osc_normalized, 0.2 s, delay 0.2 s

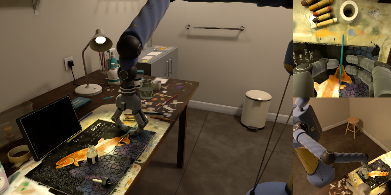R 843 -292 13, 1 0 -100, -71 70 0, 18, tips 0 -21 158, 15 20 160, -15 20 160. Camera 1064 492 521, -33 -86 -40, -93 36 -1

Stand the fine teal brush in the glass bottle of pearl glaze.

[-0.002, -0.002, -0.029, 0.000, 0.000, 0.000, 0.77, 0.000, 0.000, 0.000, 0.000, 0.000, 0.000, 0.000, 0.000, 0.000]
